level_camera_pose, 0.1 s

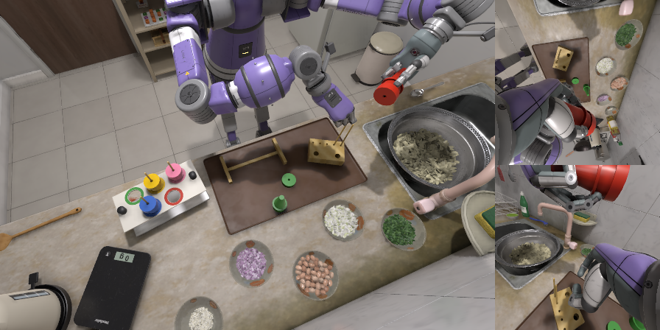R 265 622 463, 30 93 22, 61 -2 -79, 8, tips 17 30 106, 18 62 107, 6 44 74, -10 40 66. L 326 456 416, -69 6 -72, 9 -98 -17, 32, tips 15 -22 124, 24 -68 125, 7 -70 125, -10 -43 56. Base. Camera 855, -2 90 44, 100 2 0
R566655366530593522561498421008t500500500i500500500m500500500r500500500 L582614354431506428509402483032t500500500i500500500m500500500r500500500 B500500500

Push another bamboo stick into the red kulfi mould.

R572661368513599510561499421007t500501501i500501501m500500501r500501500 L582614354432506427508402484016t505459484i497520493m498520491
